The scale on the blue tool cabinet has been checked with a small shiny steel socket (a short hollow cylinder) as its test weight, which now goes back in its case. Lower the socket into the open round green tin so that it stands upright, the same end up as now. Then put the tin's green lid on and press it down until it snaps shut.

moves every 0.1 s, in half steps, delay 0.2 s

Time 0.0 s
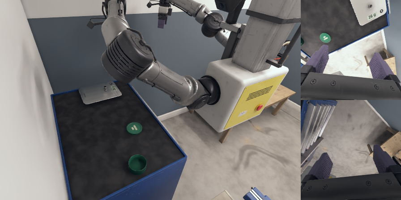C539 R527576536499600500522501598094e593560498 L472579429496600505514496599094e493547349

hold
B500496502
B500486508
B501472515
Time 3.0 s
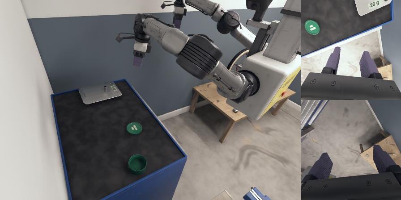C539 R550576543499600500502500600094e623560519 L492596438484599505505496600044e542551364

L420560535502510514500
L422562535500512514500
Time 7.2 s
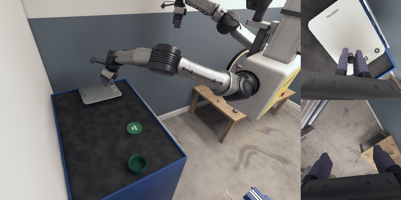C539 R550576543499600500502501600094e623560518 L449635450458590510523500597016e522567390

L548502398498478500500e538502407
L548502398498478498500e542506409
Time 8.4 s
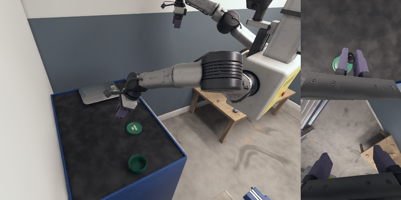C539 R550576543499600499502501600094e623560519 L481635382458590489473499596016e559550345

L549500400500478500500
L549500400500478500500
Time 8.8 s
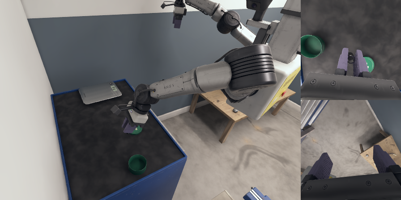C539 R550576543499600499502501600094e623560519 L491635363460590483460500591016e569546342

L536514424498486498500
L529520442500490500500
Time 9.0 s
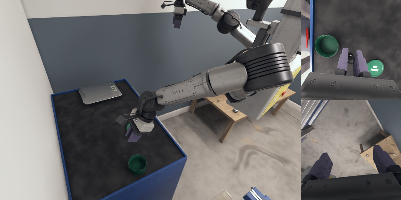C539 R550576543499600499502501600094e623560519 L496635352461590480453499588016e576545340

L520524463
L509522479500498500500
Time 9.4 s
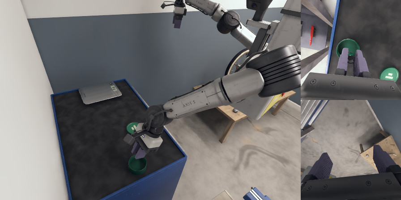C539 R550576543499600499502501600094e623560519 L502639339463590477446500584016e581545337

hold
hold
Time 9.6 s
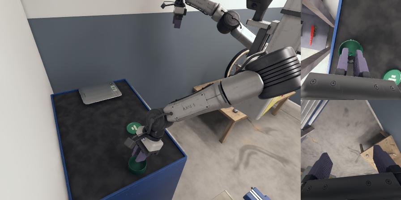C539 R550576543499600500502501600094e623560519 L502641338464590477446500584016e580546337

hold
hold
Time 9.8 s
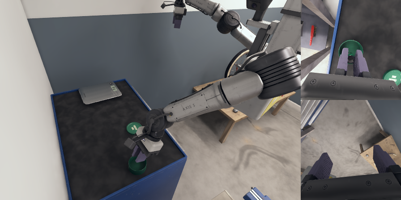C539 R550576543499600500502500600094e623560519 L503641338464590477446500584016e580546337

L498498500
hold
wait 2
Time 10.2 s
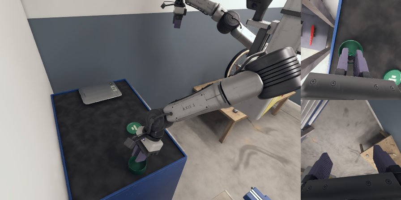C539 R550576543499600500502500600094e623560519 L502641338464590477446500584016e580546337

L498512502
L495524503
L495532505
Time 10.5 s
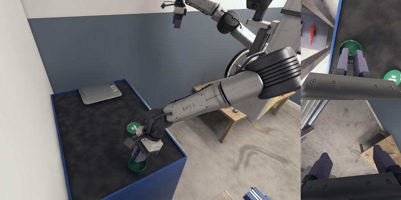C539 R550576543499600500502500600094e623560519 L502641338464590477446500584016e580546337

L497536504
L500536500
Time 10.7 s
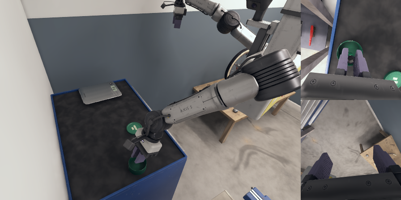C539 R550576543499600500502500600094e623560519 L502644338464590477446500584016e578547337

L500530500
L500522500
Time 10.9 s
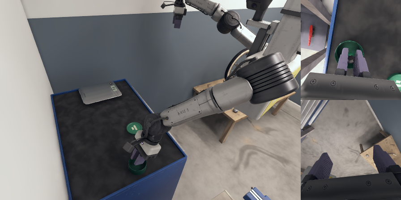C539 R550576543499600500502500600094e623560519 L502648339464590477446500584016e576549336

L500516500
hold
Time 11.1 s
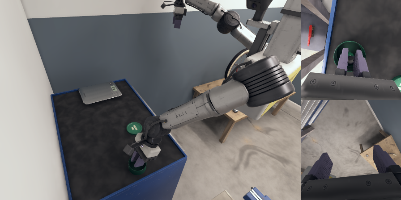C539 R550576543499600500502500600094e623560519 L501652339464590477446500584016e573551336

hold
hold
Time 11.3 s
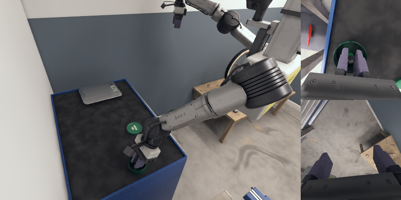C539 R550576543499600500502500600094e623560519 L502653339464590477446500584016e573552335

L500502500500500500510
L500502500500500500507
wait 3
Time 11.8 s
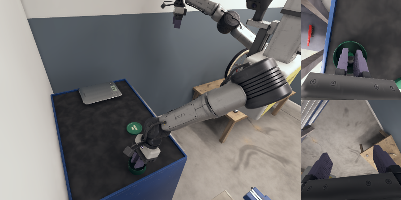C539 R550576543499600500502500600094e623560519 L502653339464590477446500584018e573552335

hold
hold
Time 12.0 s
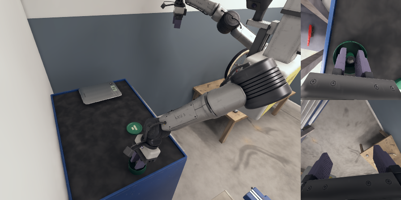C539 R550576543499600500502500600094e623560519 L502653339464590477446500584023e573552335

hold
L500482500
L499462504
L496450526500506498500
L490450553500514498540
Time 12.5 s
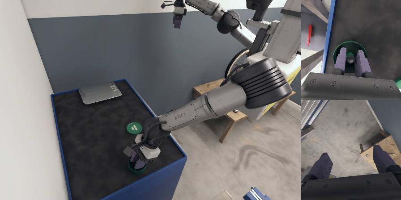C539 R550576543499600500502500600094e623560519 L501650339464590477446500584023e574549337

L486466581501520496540
L483486599501524496540
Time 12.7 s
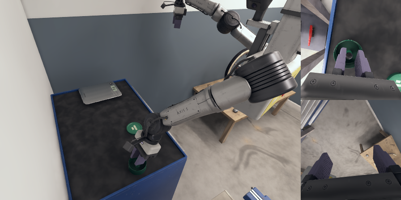C539 R550576543499600500502501600094e623560519 L501646341464590477447500585023e575548338

L482502608503526496540
L480508608503526496540e456522508
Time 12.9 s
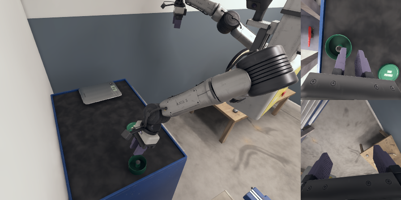C539 R550576543499600500502500600094e623560519 L500642349463591480453500588023e575546340

L483512603503526496540
L483514597501524496540
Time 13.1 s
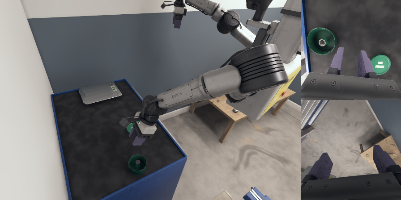C539 R550576543499600500502500600094e623560519 L498642361463591484462501593038e571546341

L486520581501520496538
L489526563502514498500
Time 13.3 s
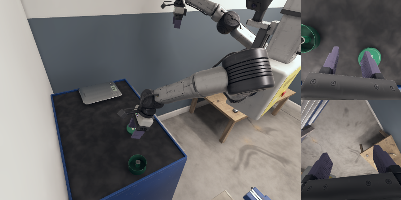C539 R550576543499600500502500600094e623560518 L496643372463592488472500596056e566549342

L492526539502510498500
L497524520
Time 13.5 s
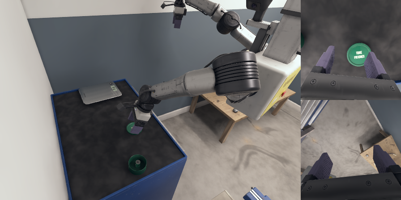C539 R550576543499600500502500600094e623560518 L494645382463593491479501598074e560552343

L499514508
L500506502
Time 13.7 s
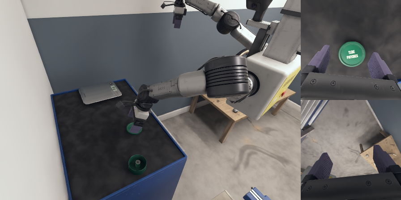C539 R550576543499600500502500600094e623560518 L493648386464593493483500599092e556555344

hold
hold
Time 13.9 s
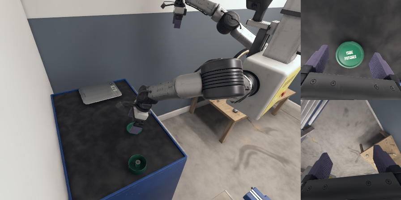C539 R550576543499600500502500600094e623560518 L493650388464593494483500599094e555556344

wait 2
L498510502500500500495
L497518504
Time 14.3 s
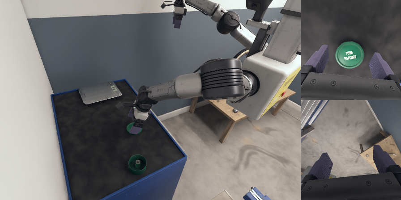C539 R550576543499600500502500600094e623560518 L493650387464593494483500599094e555557344

L497524504500502500500
L498524502
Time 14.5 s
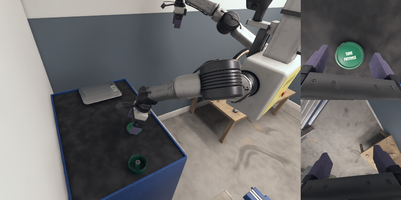C539 R550576543499600500502500600094e623560518 L493652388464593494483500599089e553558344

L500520500
L500514500
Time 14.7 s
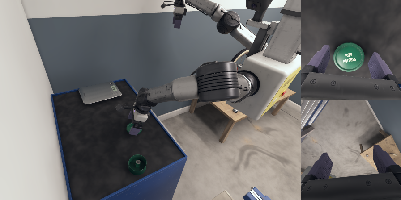C539 R550576543499600500502500600094e623560518 L492654388464593494484500599089e553559344

hold
hold
